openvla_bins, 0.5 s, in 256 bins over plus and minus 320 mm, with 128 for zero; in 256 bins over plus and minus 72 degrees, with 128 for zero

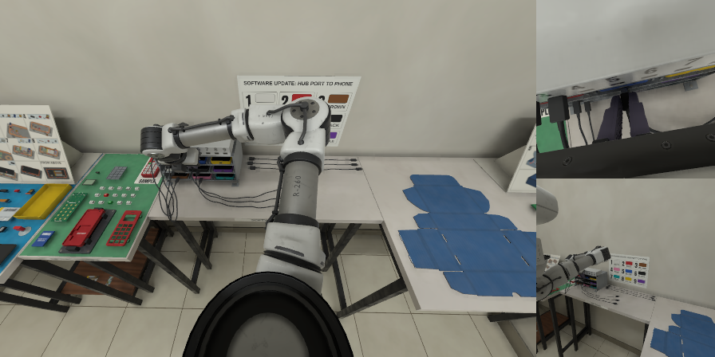R -270 -48 699, 2 18 98, 100 1 -2, 11. Base. Head 0 49. Camera 618, 0 -66 -75

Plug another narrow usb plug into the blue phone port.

128 125 130 128 128 128 0 128 128 128 128 128
